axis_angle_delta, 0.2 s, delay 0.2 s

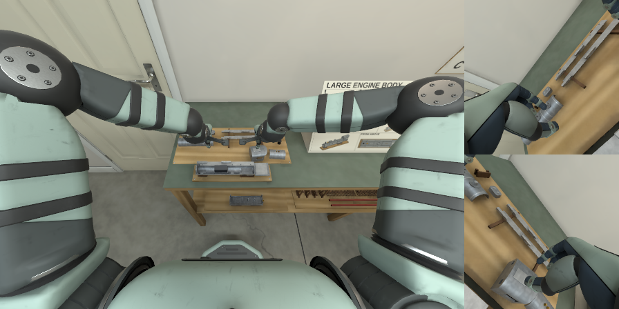R 532 -103 954, 0 0 -100, 100 1 0, 16, tips 13 20 105, 12 59 106, 5 36 62, -8 34 55. L 529 92 962, 4 1 -100, -100 0 -4, 15, tips 13 -20 105, 13 -59 106, 5 -36 62, -8 -34 55. Base. Head 0 55. Camera 126 0 1453, 57 0 -82, 0 -100 0

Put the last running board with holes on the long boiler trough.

right position: 8.8 -3.8 0.1; rotation: -0.47 -0.88 -0.11 0.8; gripper: 1.6; thumb: 0.0 0.0 0.0; index: 0.0 0.0 0.0; middle: 0.0 0.0 0.0; ring: 0.0 0.0 0.0
left position: 9.2 -4.1 0.0; rotation: -0.21 0.83 0.52 1.0; gripper: 1.5; thumb: 0.0 0.0 0.0; index: 0.0 0.1 0.0; middle: 0.0 0.0 -0.1; ring: 0.0 0.0 0.0
base: 0.0 0.0 0.0
